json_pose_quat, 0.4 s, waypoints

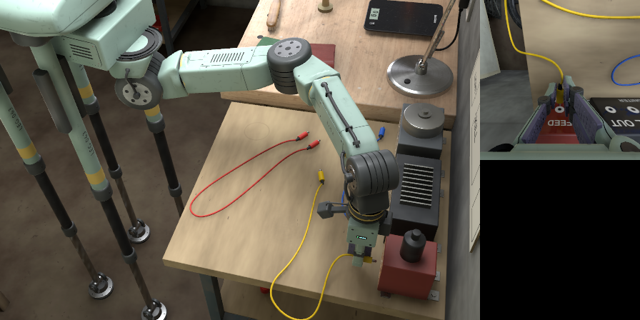R 816 -183 57, 0 0 -100, -16 99 0, 11. Base. Camera 910 -767 968, -34 59 -74, 90 43 -8
{"arm": {"position": [0.816, -0.183, 0.057], "rotation": [0.000, 0.079, -0.997, 0.001], "gripper": 0.011}, "base": [0.000, 0.000, 0.000]}

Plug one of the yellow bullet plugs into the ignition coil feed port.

{"arm": {"position": [0.831, -0.181, 0.056], "gripper": 0.000}}
